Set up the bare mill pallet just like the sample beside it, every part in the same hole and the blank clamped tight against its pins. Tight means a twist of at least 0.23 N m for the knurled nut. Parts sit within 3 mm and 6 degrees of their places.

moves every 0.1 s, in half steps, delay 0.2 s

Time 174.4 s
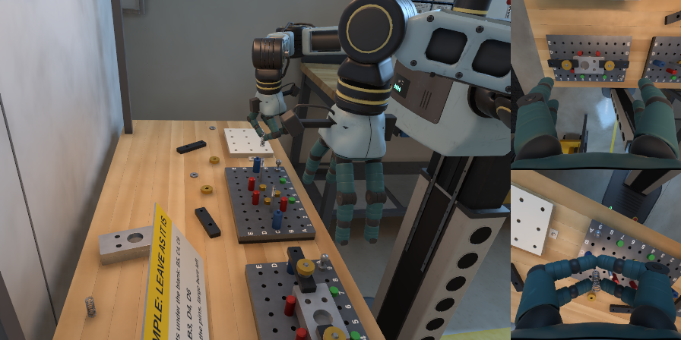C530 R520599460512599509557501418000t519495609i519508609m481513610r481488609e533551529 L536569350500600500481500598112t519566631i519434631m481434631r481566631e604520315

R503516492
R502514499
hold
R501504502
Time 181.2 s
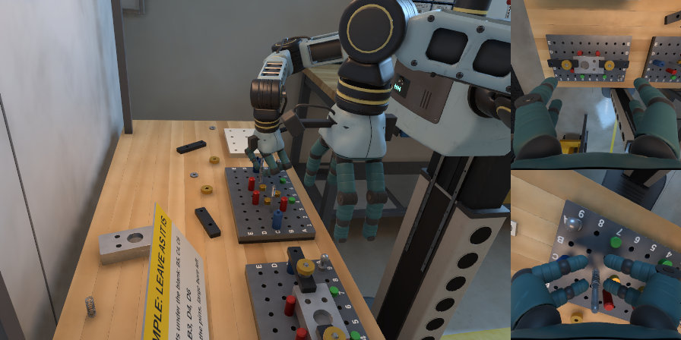C530 R520620454511599508557500418017t519483609i519517609m481517609r481483609e533559523 L536569350500600500481500598100t519557631i519442631m481442631r481558631e604521315

R494390529498490501500 Lt500489495i500511497m500511497r500489497
R484384561497478503500 Lt500489489i500511492m500511492r500489492
R474382596495466507500 Lt500483483i500514486m500514486r500486486
R465382631494454508500 Lt500486485i500515483m500515483r500484483
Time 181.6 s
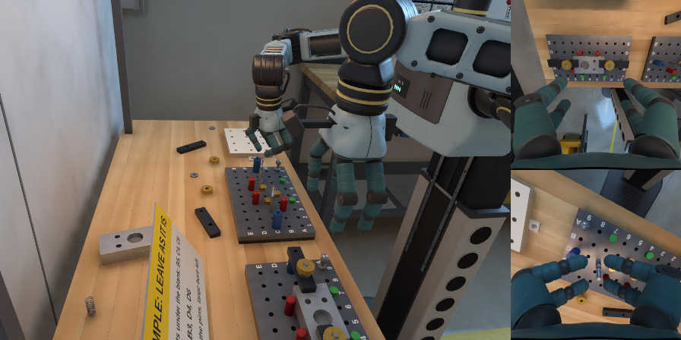C530 R519603457510599507560500420017t519483609i519517609m481517609r481483609e532552528 L536569350500600500481500598069t519541627i519457629m481457629r481544629e604521315

R459380651491448508500 Lt500489489i500513486m500513486r500487486
R458382660491444508500 Lt500492494i500509490m500509490r500491490
R460384656491446508500 Lt500492496i500508494m500508494r500492494
R467398631492454507500 Lt500497498i500509497m500509497r500492497
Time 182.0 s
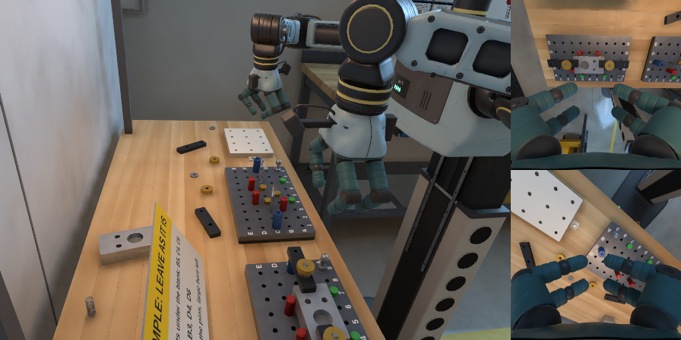C530 R514587475504600504576499435017t519483609i519517609m481517609r481483609e539545540 L536569350500600500481500598039t519527612i519471613m481471613r481528613e604521315

R474416602494464505500 Lt500496499i500503498m500503498r500497498
R484442564497476503500 Li500505499m500505499r500496499
Lt500497499i500503498m500503498r500497498
Lt500499500i500503500m500503500r500497500
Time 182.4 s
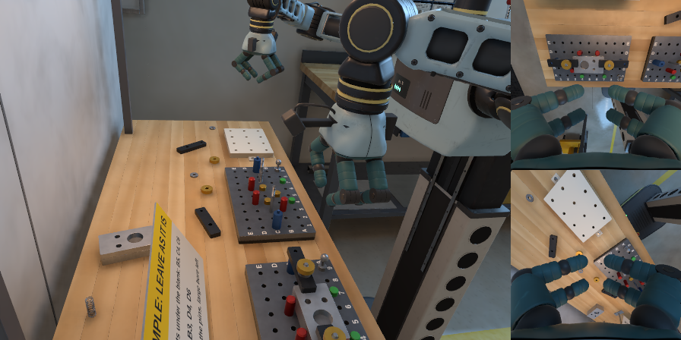C530 R508570495500600499590500457018t519483609i519517609m481517609r481483609e553538554 L536568350500600500481500598025t519520609i519479609m481479609r481521609e604521315

R501494504 Lt500498499i500503498m500503498r500496498
Lt500500501i500500501m500500501r500500501
Lm500500501r500500501
hold
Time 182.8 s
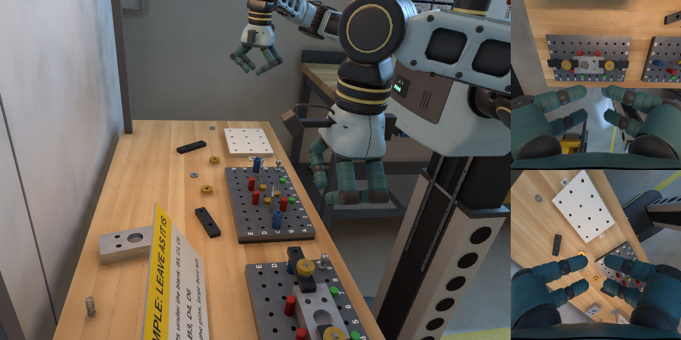C530 R507569497500600500591500459018t519483609i519517609m481517609r481483609e553537554 L536569350500600500481500598020t519518608i519482608m481482608r481518608e604521315

hold
B503500500
B511500500
B523499500
B534499500
B543499500
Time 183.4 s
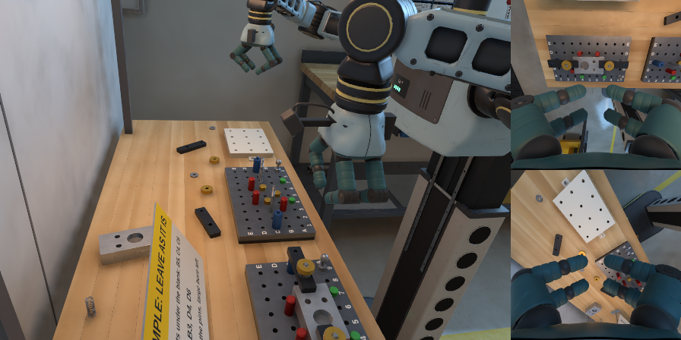C530 R506568497500600500591500459017t519483609i519517609m481517609r481483609e548537553 L534568350500600500481500598022t519519609i519481609m481482609r481519609e600521315

B549499500
B552499500
B551499500
B546499500
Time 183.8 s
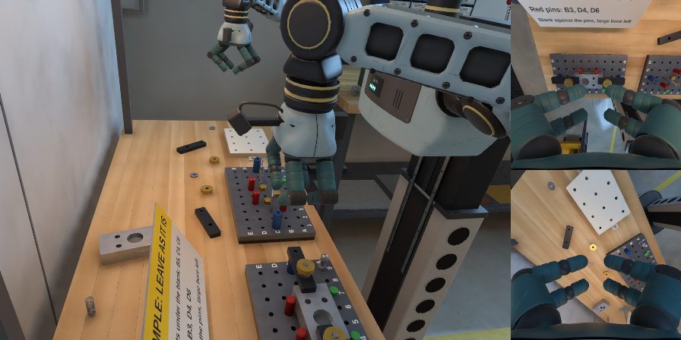C530 R489569494500600500591500459018t519483609i519517609m481517609r481483609e535537551 L518569347500600500481500598022t519519609i519481609m481482609r481519609e586521312

B538499500
B528499500
B517499500
hold
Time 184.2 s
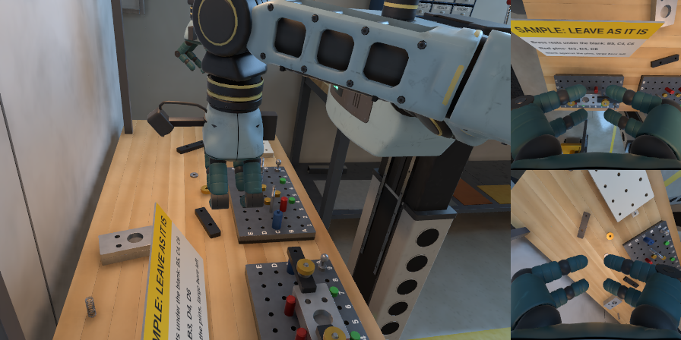C530 R470569491500600500591500459018t519483609i519517609m481517609r481483609e516537548 L498569344500600500481500598022t519519609i519481609m481482609r481519609e567521309

hold
hold
hold
hold
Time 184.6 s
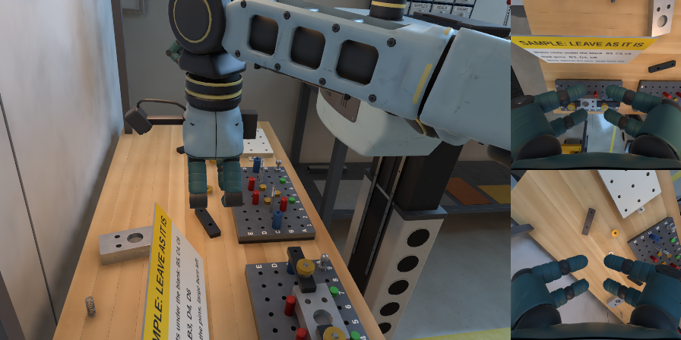C530 R467568490500600500591500459018t519483609i519517609m481517609r481483609e512537547 L495568343500600500481500598022t519519609i519481609m481482609r481519609e563521309

L484502503502492499500
L471506506500482497500
L442518513502464496500
R504498502 L409534517502446493500
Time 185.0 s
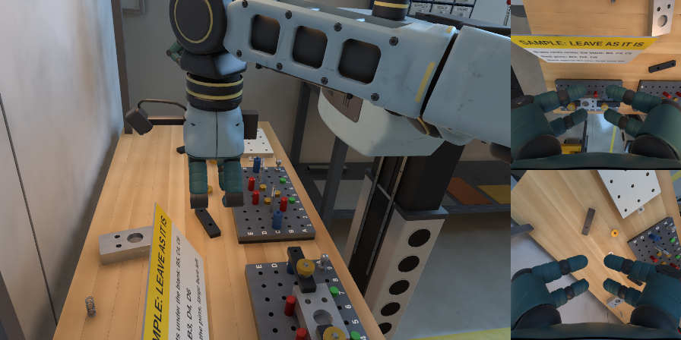C530 R466569490500600500591500459018t519483609i519517609m481517609r481483609e512537547 L494569343500600500480500598022t519519609i519481609m481482609r481519609e563520309

L375558523503428492500
L353580529505416490500e357486570
L343594529506408492500
L346600529508408493500
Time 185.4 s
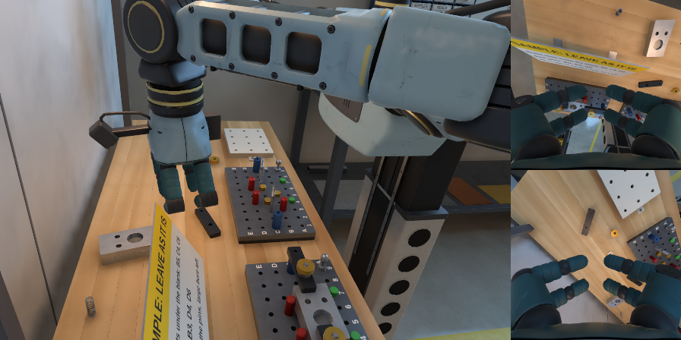C530 R466568490500600500591500459018t519483609i519517609m481517609r481483609e512537547 L480574346505600503452500588022t519519609i519481609m481482609r481518609e544516316

L365602527507418496500
L390602523507434499500
L426602516504454502500
L455602509503472503500
